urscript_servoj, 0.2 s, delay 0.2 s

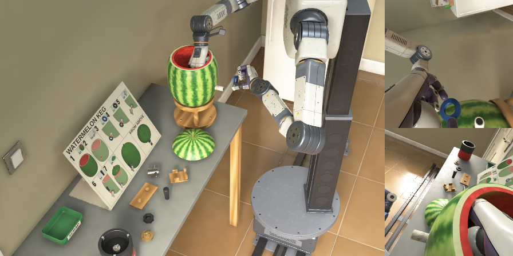R joints 47 27 -63 104 70 -68 6, 427 31 232, -31 7 -95, 43 90 -7, 0, tips 6 37 123, 18 51 125, 6 45 63, -10 43 56, -21 42 51. L joints 5 61 -64 137 -28 -10 -10, 320 50 242, 82 -38 -42, 36 92 -14, 19, tips 17 -22 107, 17 -70 108, 6 -44 67, -10 -41 60, -21 -40 54. Torso joints 920. Base. Camera 323 1679 1593, 8 -71 -70, -100 -6 -5
servoj([0.8276, 0.4684, -1.1077, 1.8222, 1.2146, -1.1895, 0.0987]) # right
rq_move(255) # right
set_thumb([0.006, 0.037, 0.123]) # right
set_index([0.018, 0.051, 0.125]) # right
set_middle([0.006, 0.045, 0.063]) # right
set_ring([-0.010, 0.043, 0.056]) # right
set_little([-0.021, 0.042, 0.051]) # right
servoj([0.0894, 1.0667, -1.1179, 2.3893, -0.4846, -0.1770, -0.1825]) # left
rq_move(203) # left
set_thumb([0.017, -0.022, 0.107]) # left
set_index([0.017, -0.070, 0.108]) # left
set_middle([0.006, -0.044, 0.067]) # left
set_ring([-0.010, -0.041, 0.060]) # left
set_little([-0.021, -0.040, 0.054]) # left
set_torso([0.920])
set_base([0.000, 0.000, 0.0000])

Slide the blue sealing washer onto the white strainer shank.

servoj([0.8280, 0.4688, -1.1101, 1.8256, 1.2084, -1.1900, 0.0998]) # right
set_thumb([0.010, 0.055, 0.117]) # right
set_index([0.019, 0.037, 0.118]) # right
set_middle([0.006, 0.044, 0.063]) # right
servoj([-0.1347, 0.9572, -0.8932, 2.2861, -0.6331, -0.0328, -0.1891]) # left
rq_move(243) # left
set_thumb([0.016, -0.024, 0.106]) # left
set_index([0.018, -0.066, 0.107]) # left
set_base([0.000, 0.000, -0.0002])
